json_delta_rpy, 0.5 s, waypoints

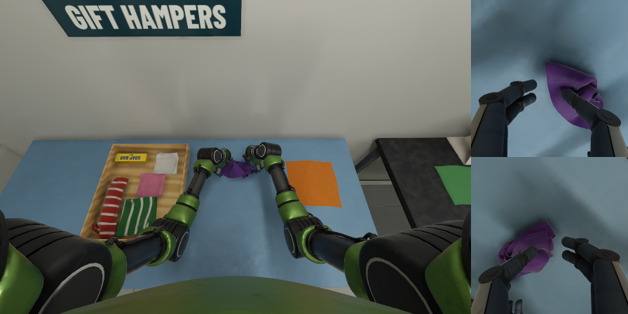R 563 -87 84, 0 0 -100, -70 -71 0, 36, tips 0 -27 145, 12 27 147, -12 26 147. L 550 61 73, 0 1 -100, 74 -67 0, 38, tips 0 28 146, 12 -27 147, -12 -27 147. Base. Head 0 60. Camera 101 0 989, 49 0 -87, 0 -100 0

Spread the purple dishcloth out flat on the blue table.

{"right": {"position": {"x": 2.7, "y": 4.7, "z": -3.5}, "rotation": {"roll": -1.0, "pitch": 1.0, "yaw": 0.5}, "grip": 0.22, "thumb": {"thumb_x": 0.0, "thumb_y": 6.0, "thumb_z": -1.0}, "index": {"index_x": 0.0, "index_y": -4.0, "index_z": -1.0}, "middle": {"middle_x": 0.0, "middle_y": -5.0, "middle_z": -1.0}}, "left": {"position": {"x": 1.7, "y": -0.2, "z": -8.3}, "rotation": {"roll": 0.0, "pitch": 0.0, "yaw": 2.0}, "grip": 0.29, "thumb": {"thumb_x": 0.0, "thumb_y": -1.0, "thumb_z": 0.0}, "index": {"index_x": 0.0, "index_y": 0.2, "index_z": 0.0}, "middle": {"middle_x": 0.0, "middle_y": 0.3, "middle_z": 0.0}}, "base": {"forward": -0.1, "left": -0.1, "turn_left": 0.0}, "head": {"pan": -0.1, "tilt": 0.0}}
